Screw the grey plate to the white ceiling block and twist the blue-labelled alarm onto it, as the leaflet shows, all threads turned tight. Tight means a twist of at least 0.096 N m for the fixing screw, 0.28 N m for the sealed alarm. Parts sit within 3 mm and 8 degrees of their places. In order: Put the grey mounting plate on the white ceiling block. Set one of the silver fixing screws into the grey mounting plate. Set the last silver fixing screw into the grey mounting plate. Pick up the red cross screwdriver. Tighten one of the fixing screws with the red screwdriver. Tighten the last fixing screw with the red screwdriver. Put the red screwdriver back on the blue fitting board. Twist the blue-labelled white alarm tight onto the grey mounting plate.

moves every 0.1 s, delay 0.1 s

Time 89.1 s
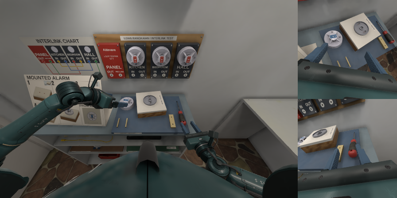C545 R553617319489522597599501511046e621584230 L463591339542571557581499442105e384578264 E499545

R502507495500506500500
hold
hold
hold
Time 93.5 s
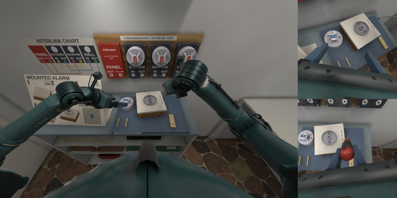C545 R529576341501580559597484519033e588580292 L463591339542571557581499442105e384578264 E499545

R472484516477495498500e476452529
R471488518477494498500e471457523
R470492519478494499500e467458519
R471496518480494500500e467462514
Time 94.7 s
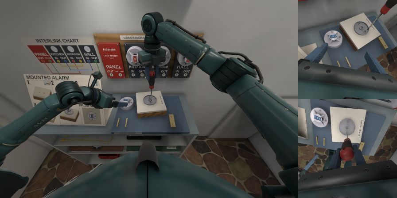C545 R506569355500600501591499541033e561539311 L463590339542571557581499442105e384577264 E499545

hold
hold
R500501500
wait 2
R500500500
R499503499501499501500
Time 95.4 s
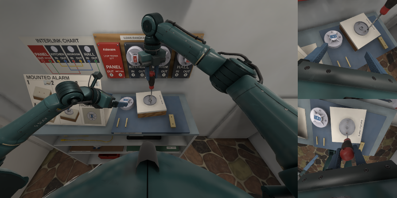C545 R506570355500600501591499541033e561539311 L463590339542571557581499442105e384577264 E499545

R498507498502499501500e506501500
R499509499e505500500
R499508500501504501500e506496500
R499506500500524501500e505493500
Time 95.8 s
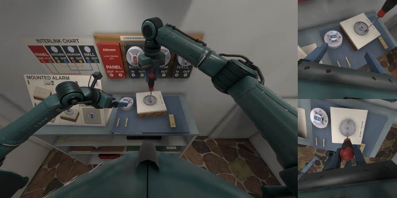C545 R505573355499600503591499541033e563540311 L463591339542571557581499442105e384578264 E499545

R500505501499546502500e502497500
R500506501499557502500e501502500
R499506501499558502500
R499506501499559502500
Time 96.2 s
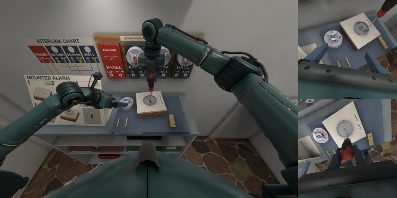C545 R505573355499600504597502476033e564538311 L463591339542571557581499442105e384578264 E499545

R500506501499559502500e501499500 Le500500500
R500505501499558502500e502497500
R500505501499558502500e500502500
R500505501499558502500e500504500
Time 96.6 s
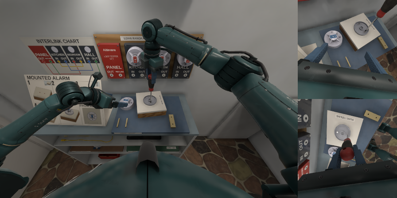C545 R505574356499600503544503410033e564538311 L463591339542571557581499442105e384578264 E499545

R500505500499558502500e501504500
R501505500499558502500
R501505500499559502500
R500505500499558502500
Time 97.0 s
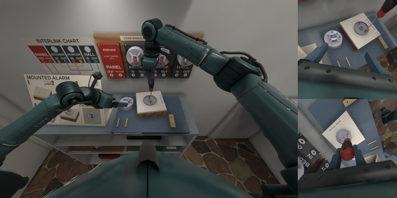C545 R505573356499600503459503409033e564538311 L463591339542571557581499442105e384578264 E499545

R500505500499558502500e503498500
R500505500499559502500e504496500
R501505500499558502500e503501500
R500505500499558502500e501504500
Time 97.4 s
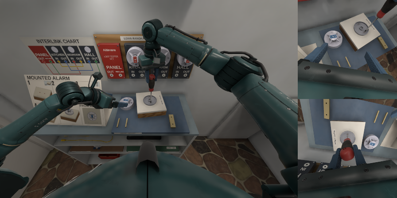C545 R505574356500600503404501472033e564538311 L463591339542571557581499442105e384578264 E499545

R500505500499559502500e501505499
R500505500500559502500e500506500
R500505499500559502500e501506500
R500505500500559502500e504499500
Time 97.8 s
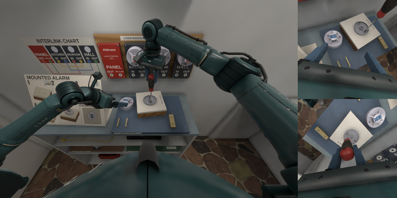C545 R506573355500600503417498556033e564538311 L463590339542571557581499442105e384578264 E499545

R500505500499558502500e504498500
R500505500499558502500e502502500
R500504500500554502500e501504500
R500500500500534501500e500501500
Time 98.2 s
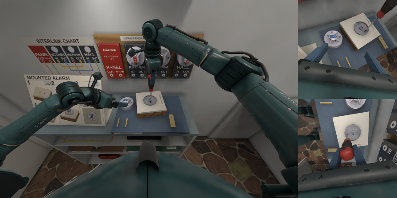C545 R505574355500600503489497599033e565538311 L463591339542571557581499442105e384578264 E499545

R500497500500509501500
R500496500500478500500
R500497500500454499500
R500499501500444498500
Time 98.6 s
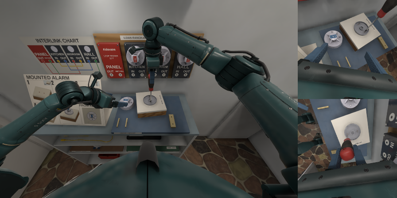C545 R505572355499600503484497599033e565537311 L463590339542571557581499442105e384578264 E499545

R500500501500442498500e499496500
R500500501500442498500 Le499498500
R501499501501442498500
R500499500501441498500
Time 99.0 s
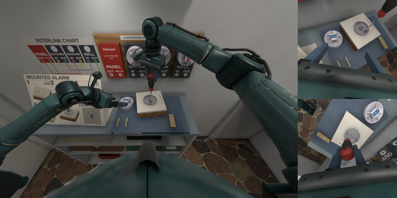C545 R506572355499600503414498551033e565536311 L463590339542571557581499442105e384577264 E499545

R500500500500441498500
R499500500500441498500e500495500
R499500500500441498500
R500500501500441498500
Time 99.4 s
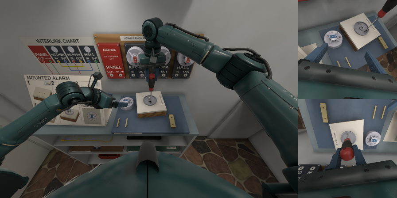C545 R505573355499600503406501466033e565536311 L463591339542571557581499442105e384578264 E499545

R500501500500441498500
R499500500500441499500
R499499500500441499500e501498499
R499499500501441498500
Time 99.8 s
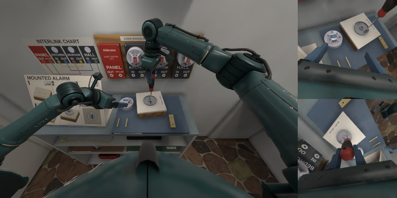C545 R505573356499600503467502406033e565536311 L463591339542571557581499442105e384577264 E499545

R500499500501441498500
R500499499500442498500e502496499
R500500499500441498500
R500500500501441498500
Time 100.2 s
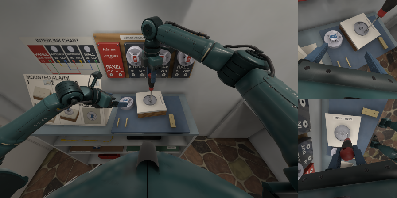C545 R505572355500600503552503415033e565534311 L463590339542571557581499442105e384577264 E499545

R500501499500442499500
R500500499500442499500e500498501
R500500499500445498500
R500504500501466499500
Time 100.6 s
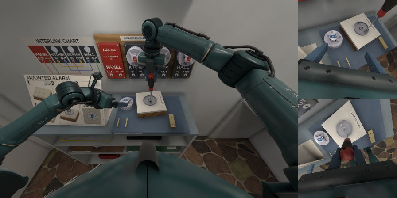C545 R505573355499600503599501485033e565534311 L463591339542571557581499442105e384578264 E499545

R500508500500487500500
R500505500
R500505500
hold
hold
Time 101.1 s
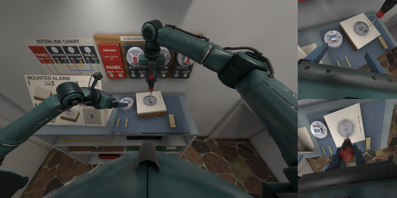C545 R505574355499600503600501506033e565535311 L463591339542571557581499442105e384577264 E499545

R500504501500525501500
R500504501499550501500e499500500
R500503501499559502500
R500503501500559502500
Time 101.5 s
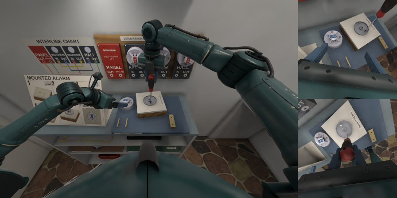C545 R505574355499600503592502461033e565535311 L463591339542571557581499442105e384577264 E499545

R500503501500560502500
R500503501499561502500
R500503501499560502500e499502500
R500503500499560502500
